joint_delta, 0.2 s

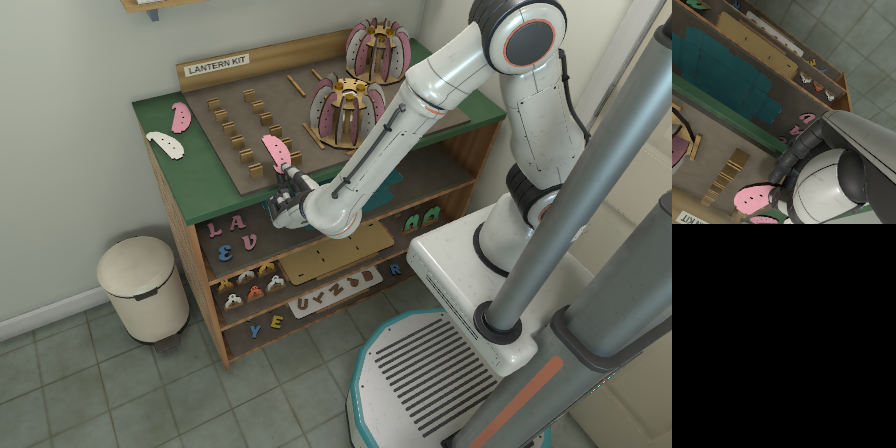R joints -66 23 130 -106 55 -46, 474 336 941, 100 -4 0, 0 4 -100, 0, tips 22 55 176, 33 77 178, 9 75 178, -14 61 79, -31 59 72. Torso joints 530. Base. Camera -261 678 1699, 54 -37 -75, -49 -87 7

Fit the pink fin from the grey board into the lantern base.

R505503485509504541499t503533486i497483493m498483491r500500500l501500501
